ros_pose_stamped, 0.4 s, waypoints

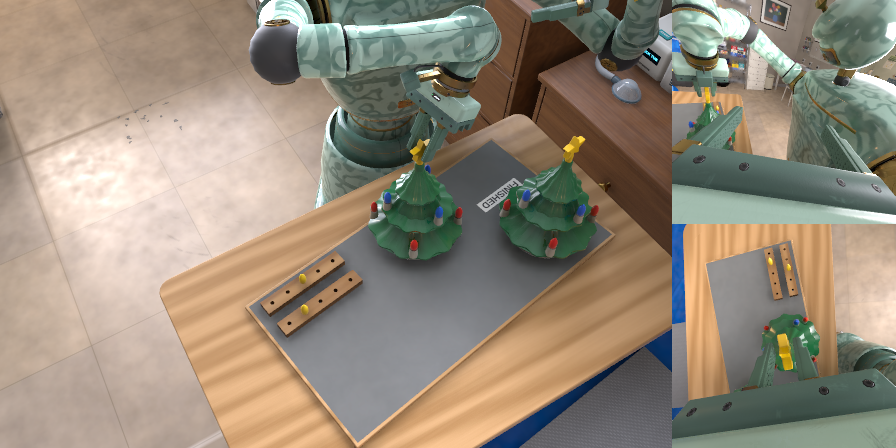R 486 -140 263, 12 -40 -91, -95 -30 1, 26. L 322 142 377, -29 -94 -16, -96 29 3, 110. Base. Camera 1138 -502 1115, -54 17 -82, 36 93 -5
right_pose: {position: {x: 0.4857, y: -0.1401, z: 0.2634}, orientation: {x: 0.787, y: -0.578, z: 0.171, w: 0.131}}
right_gripper: {position: 0.0255}
left_pose: {position: {x: 0.3219, y: 0.1420, z: 0.3774}, orientation: {x: 0.461, y: -0.605, z: 0.378, w: 0.528}}
left_gripper: {position: 0.1100}
base: {forward: 0.0000, left: 0.0000, turn_left: 0.000}

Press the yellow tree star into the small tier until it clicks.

right_pose: {position: {x: 0.4846, y: -0.1429, z: 0.2972}, orientation: {x: 0.789, y: -0.576, z: 0.170, w: 0.131}}
right_gripper: {position: 0.0538}
left_pose: {position: {x: 0.3219, y: 0.1421, z: 0.3773}, orientation: {x: 0.461, y: -0.605, z: 0.378, w: 0.528}}
